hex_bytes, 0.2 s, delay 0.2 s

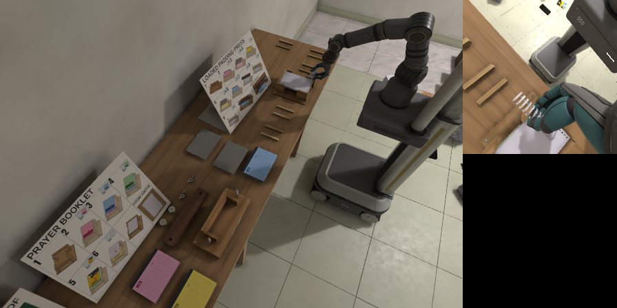R 422 1003 1192, -64 68 36, 62 73 -29, 14, tips 13 25 105, 18 51 106, 3 51 105. Base. Camera 1097, 0 82 57, 100 0 0

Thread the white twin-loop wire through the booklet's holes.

6FB8997FA8DE8037F5FFF800800800800800800800800800800800800
